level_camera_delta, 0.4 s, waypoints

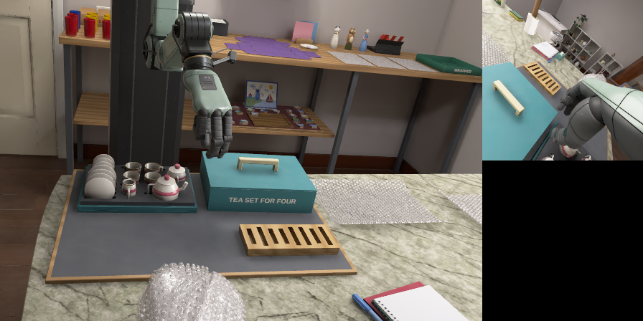R -11 411 919, 0 100 0, 41 0 -91, 40, tips 19 26 148, 31 85 150, 8 86 149, -13 49 80. Base. Camera 557, 6 43 90, 99 -14 0

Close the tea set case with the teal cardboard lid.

R613511550500526500501t500501501i500500500m500500500r500500500 B500500500
